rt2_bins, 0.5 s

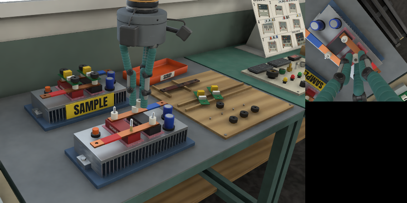R 423 -382 164, -1 1 -100, 0 100 1, 15. Camera 829 139 494, -58 -68 -45, -78 63 6

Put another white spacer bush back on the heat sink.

0 140 127 123 128 128 128 231
